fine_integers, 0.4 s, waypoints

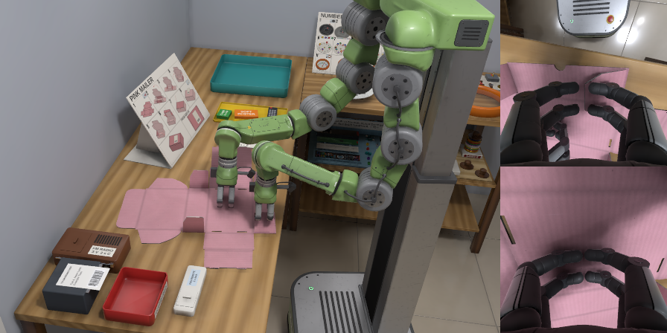R 491 -10 -2, 3 15 -99, 2 99 15, 1, tips 19 -8 127, 18 9 129, -18 9 130, -18 -8 128. L 370 67 32, 1 -19 -98, 2 98 -19, 11, tips 19 14 130, 18 -14 131, -18 -13 131, -18 14 131. Base. Camera 454 1321 1070, -2 -82 -57, -100 1 3
49131,-999,-170,277,31023,2320,136,1850,-847,12659,1842,889,12895,-1842,905,12977,-1842,-824,12752,36973,6685,3175,293,31196,-3036,1147,1859,1351,13037,1842,-1396,13087,-1842,-1343,13078,-1842,1425,13085,0,0,0

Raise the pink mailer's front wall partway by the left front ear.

48576,-945,-2023,232,31155,2711,293,1850,-945,12964,1842,903,12994,-1842,880,12983,-1842,-922,12967,32783,9436,8140,308,31248,-2828,0,1859,91,12311,1842,514,11947,-1842,567,11939,-1842,-503,11939,4,-18,-7
